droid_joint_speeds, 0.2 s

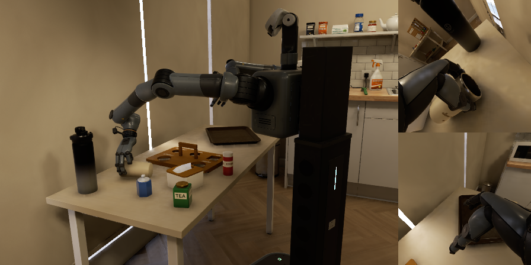R joints 75 61 -58 113 -134 93 -49, 597 -106 1003, 48 31 -82, 55 -84 0, 96, tips 17 -13 122, 29 106 123, 6 107 125, -18 107 121. L joints 86 62 -124 53 -75 86 -51, 535 484 788, -8 -8 -99, 63 -78 1, 64, tips 16 -5 124, 27 -86 125, 6 -86 124, -13 -41 60. Torso joints 579. Base. Camera -721 1089 1269, 75 -61 -24, -64 -77 -3

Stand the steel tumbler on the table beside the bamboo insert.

[0.00, 0.00, 0.00, 0.00, 0.00, 0.00, 0.00, 0.00, 0.000, 0.000, 0.000, 0.000, 0.000, 0.000, 0.000, 0.000, 0.000, 0.000, 0.000, 0.000, 0.00, 0.00, 0.00, 0.00, 0.00, 0.00, 0.00, 0.49, 0.000, 0.000, 0.000, 0.000, 0.000, 0.000, 0.000, 0.000, 0.000, 0.000, -0.005, -0.008, 0.000, 0.000, 0.000, 0.00]
